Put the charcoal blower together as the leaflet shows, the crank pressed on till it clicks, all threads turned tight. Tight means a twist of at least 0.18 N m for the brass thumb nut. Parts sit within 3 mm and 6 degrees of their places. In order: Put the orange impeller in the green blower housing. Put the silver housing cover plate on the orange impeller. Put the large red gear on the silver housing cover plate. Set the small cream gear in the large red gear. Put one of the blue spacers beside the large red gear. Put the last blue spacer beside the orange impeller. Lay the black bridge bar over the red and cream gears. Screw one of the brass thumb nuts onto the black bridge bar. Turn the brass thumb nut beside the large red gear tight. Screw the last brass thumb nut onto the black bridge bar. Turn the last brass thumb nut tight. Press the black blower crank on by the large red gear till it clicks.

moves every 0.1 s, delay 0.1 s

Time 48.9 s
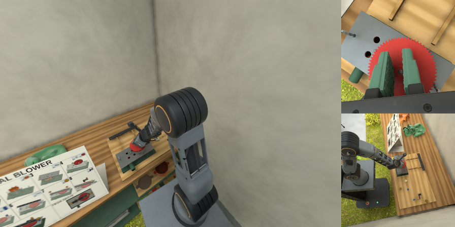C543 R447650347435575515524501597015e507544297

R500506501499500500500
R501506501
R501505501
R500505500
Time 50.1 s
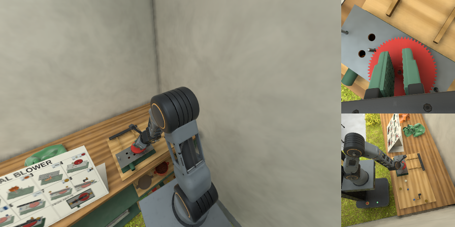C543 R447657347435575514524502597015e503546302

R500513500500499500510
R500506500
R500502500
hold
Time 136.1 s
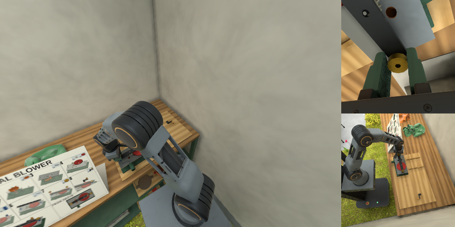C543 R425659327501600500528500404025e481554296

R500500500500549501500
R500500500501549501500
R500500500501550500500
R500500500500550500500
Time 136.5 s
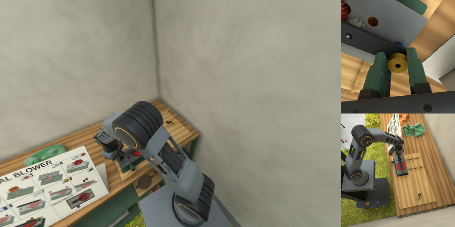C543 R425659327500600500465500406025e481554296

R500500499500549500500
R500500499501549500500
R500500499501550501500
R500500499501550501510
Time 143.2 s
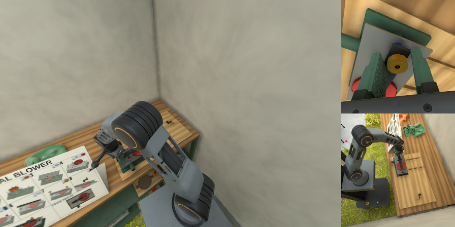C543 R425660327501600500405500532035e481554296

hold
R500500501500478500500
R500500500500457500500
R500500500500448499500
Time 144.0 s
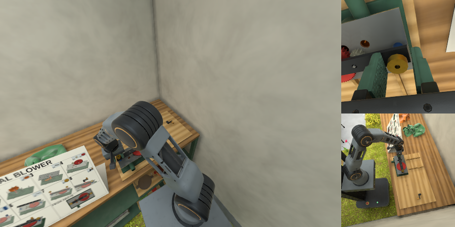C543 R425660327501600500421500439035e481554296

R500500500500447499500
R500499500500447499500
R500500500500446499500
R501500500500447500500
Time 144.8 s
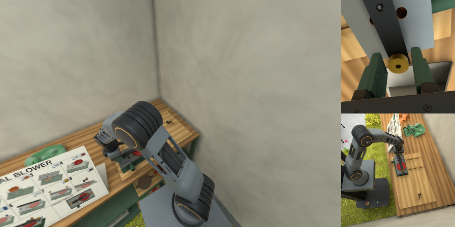C543 R425660327501600500560499420035e481554296

R500499500500446500500
R500500500500447499500
R500500500500447499500
R500500500499447500500
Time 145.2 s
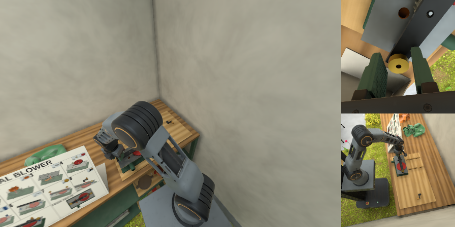C543 R425660327501600500599499485035e481554296

R501500500499447500465
R501500500500447500500
R500500500500450500500
R500500500500468500500
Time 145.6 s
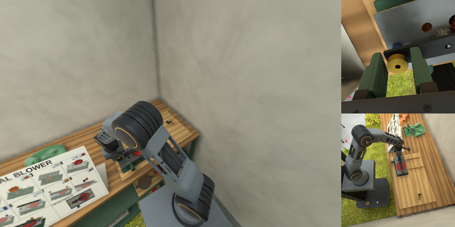C543 R425660327500600500581499558029e481554296

R500500501500488500500
hold
hold
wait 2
R500500500500521500500
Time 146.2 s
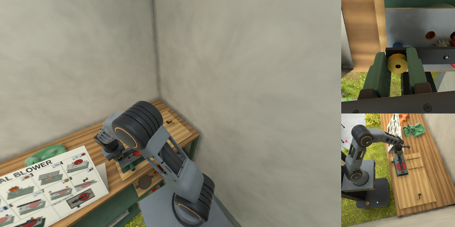C543 R425660327500600500569500573025e481554296

R500500500500543500500
R500500500500553500500
R500500500500553500500
R500500501500553500500
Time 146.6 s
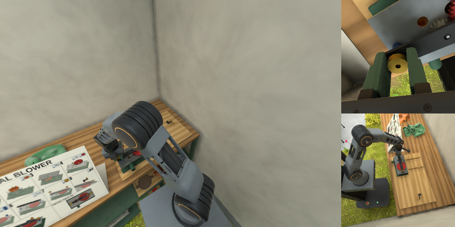C543 R425660327501600500598499522025e481554296

R500500501501553500500
R500500501501554501500
R500500500500554501500
R500500500500553501500
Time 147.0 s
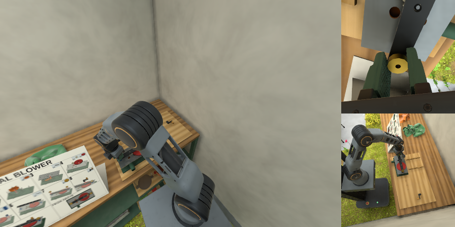C543 R425660327501600500585499447025e481554296

R500500500500553501500
R500500500500553501500
R500500500501553500500
R500500500501553500500
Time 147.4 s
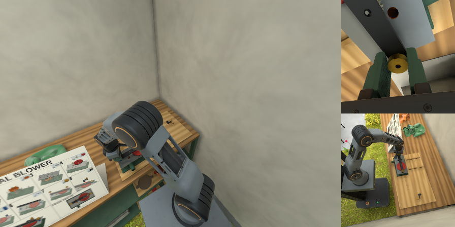C543 R425660327500600499524499403025e481554296

R500500500501554501500
R500500500501554501500
R500500500500553501500
R500500500500553500500
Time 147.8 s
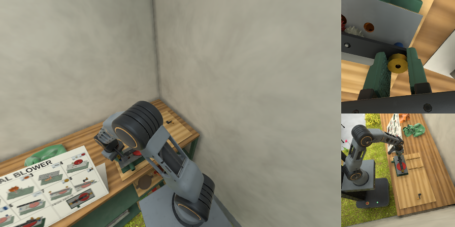C543 R425660327500600500449500414025e481554296

R500500500500553500500
R500500500500553501500
R500500500501554501510
R500500500501554501500
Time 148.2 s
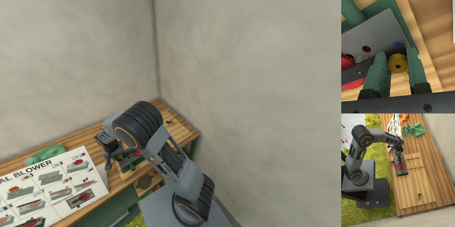C543 R425660327500600500403500475025e481554296

R500500500500550501500
R500500500500531501500
R500500500500512500500
R500500500500502500500
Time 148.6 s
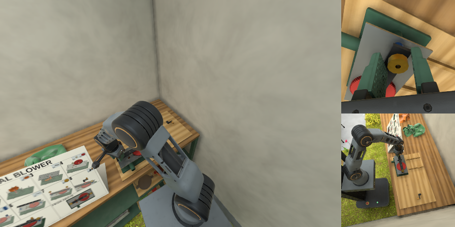C543 R425660327500600501405500531035e481554296

hold
hold
hold
R500500500500478500500
R500500500500457500500
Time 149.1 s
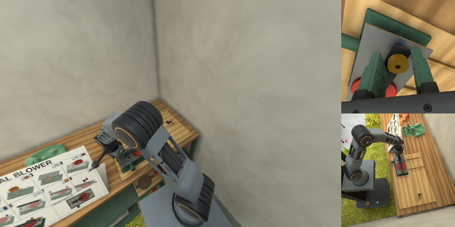C543 R425660327500600501404500529035e481554296

R500500500500447499500
R500500500500447499500
R500500500500447499500
R500499500500447500500
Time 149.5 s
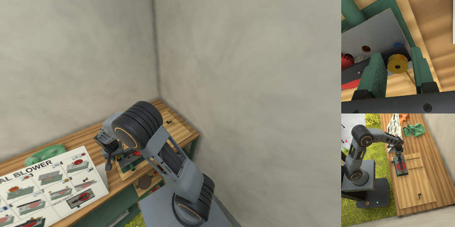C543 R425660327500600501411500455035e481554296

R500499500500447500500
R500500500500447499500
R500501500500446499500
R500500500500446499500
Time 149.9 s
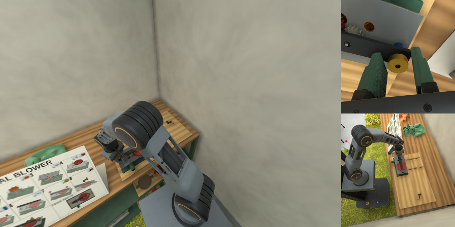C543 R425660327500600500468500405035e481554296

R501500501500447499500
R500500501500447499500
R500500500500447499500
R500500500500447500500
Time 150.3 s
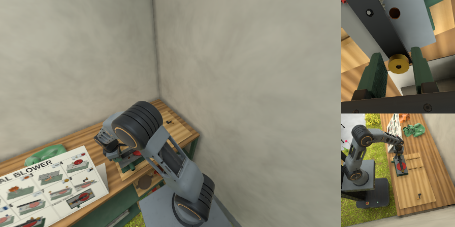C543 R425660327500600500544500410035e481554296

R500500500500447500500
R500500500500447499500
R500499500500446499500
R500499500500447499500
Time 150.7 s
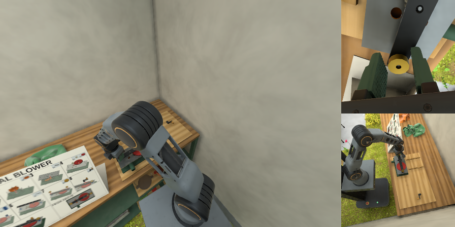C543 R425660327500600501594500466035e481554296

R501500500500447499500
R500500500500447499465
R500500500499447500500
R500500500499450500500
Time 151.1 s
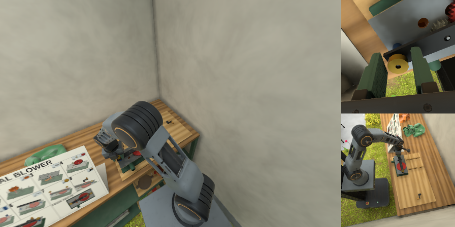C543 R425660327501600501591499542035e481554296

R501500500500468500500
R500500500
R500500500500498500500
hold
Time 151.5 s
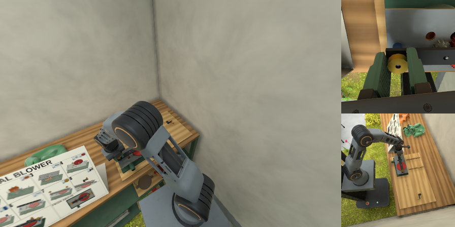C543 R425660327500600500568500573025e481554296

hold
hold
R500500500500522500500
R500500500500544500500
R500500500500553500500
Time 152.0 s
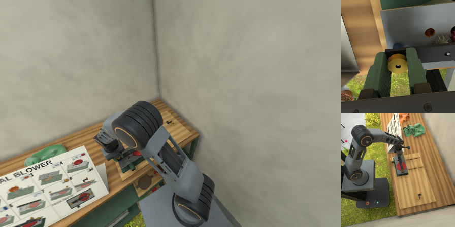C543 R425660327500600500582499557025e481554296

R500500500501553501500
R500500500501553501500
R500500500500553501500
R500500500500553501500
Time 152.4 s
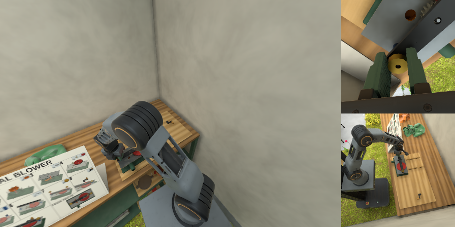C543 R425660327501600501599499484024e481554296

R500500500500554501500
R500500500500554500500
R500500500500553500500
R500500500500553501500
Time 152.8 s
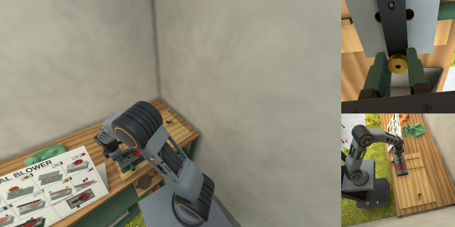C543 R425660327501600500559500419024e481554296

R500500500500554501500
R500500500500554501500
R500500500500553500500
R500500500500553500500
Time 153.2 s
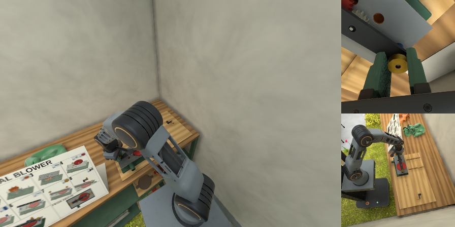C543 R425660327500600500484500401024e481554296

R500500500500553500500
R500500500501553500500
R500500500501554501500
R500500500500554501500
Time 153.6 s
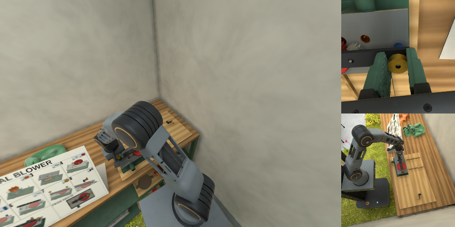C543 R425660327500600500420500440024e481554296

R500500500500553501511
R500500500500553501500
R500500500500550501500
R500500500500532500500
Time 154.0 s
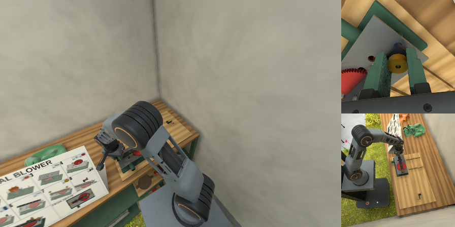C543 R425660327500600500401500513025e481554296

R500500500500512500500
hold
hold
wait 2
R500500500500478500500
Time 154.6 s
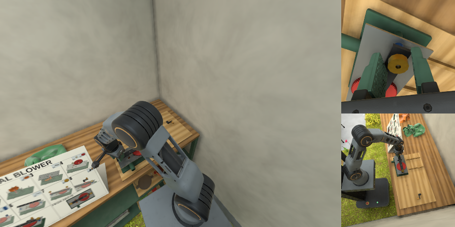C543 R425660327500600500405500532035e481554296

R500500500500457500500
R500500500500448500500
R500500501500447499500
R500500501500446499500
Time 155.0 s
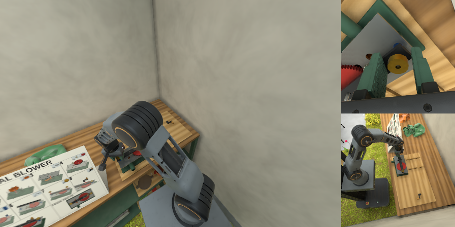C543 R425660327500600500401500484035e481554296

R500500500500446500500
R500500500500447500500
R500499500500447499500
R500500500500447499500
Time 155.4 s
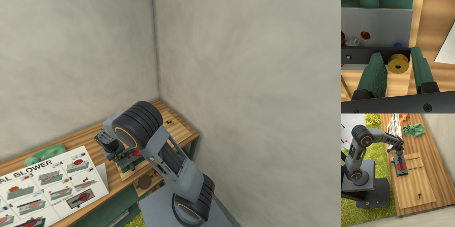C543 R425660327500600500442500419035e481554296

R500500500500447500500
R501500500500447500500
R500500500500447500500
R500500500500447499500
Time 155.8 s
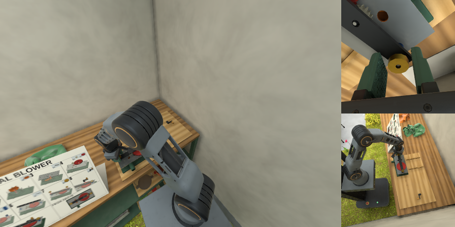C543 R425660327500600500515500401035e481554296

R500500500500447499500
R500500500500446500500
R500500500500447500500
R500500500500447500500
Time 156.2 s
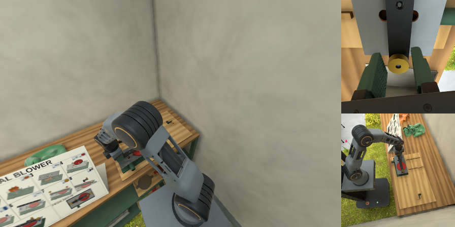C543 R425660327500600500580500440035e481554296

R500500500500447500500
R500500500500447500500
R500499500500447500465
R500499500501447499500
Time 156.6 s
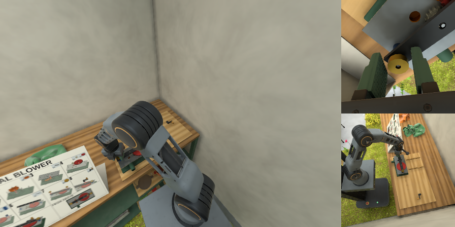C543 R425660327500600500599500514035e481554296

R500500500501450499500
R500500500500468500500
hold
hold
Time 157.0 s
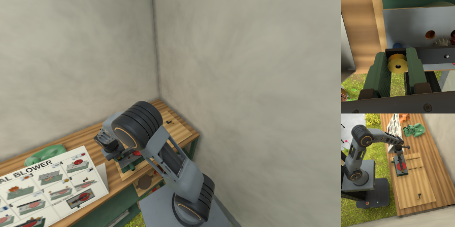C543 R425660327500600500570500571024e481554296

R500500500500500500500
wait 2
R500500500500522500500
R500500500500543501500
R500500500500553501500
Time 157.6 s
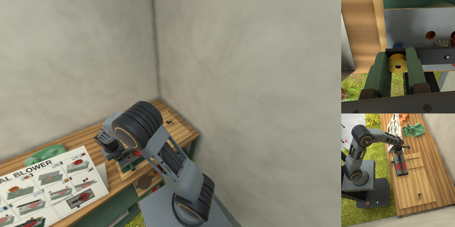C543 R425660327500600500577500564023e481554296

R500500500500553501500
R500500500500553501500
R500500500500553501500
R500500500500554501500
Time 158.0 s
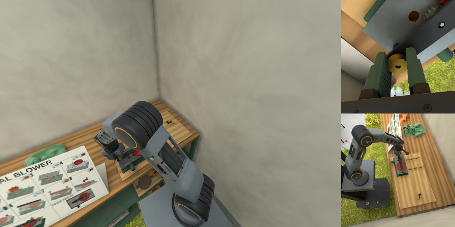C543 R425660327500600500600500493023e481554296

R500500500500553501500
R500500500501553501500
R500500500501553501500
R500500500501554501500
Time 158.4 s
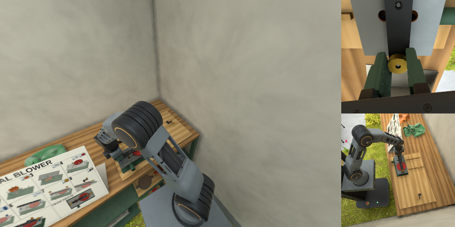C543 R425660327501600500566500425023e481554296

R500500500501554501500
R500500500501553501500
R500500500501553501500
R500500500501553501500
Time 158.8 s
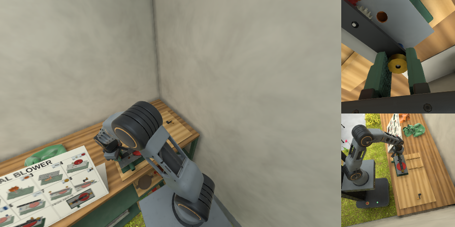C543 R425660327501600500494500400023e481554296

R500500500501553501500
R500500500500553501500
R500500500500553501500
R500500500500553501500
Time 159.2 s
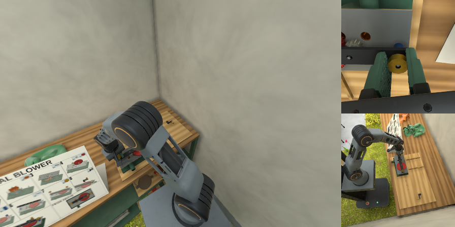C543 R425660327501600500426501433023e481554296

R500500500500554501512
R500500500500554501500
R500500500500550501500
R500500500500531501500
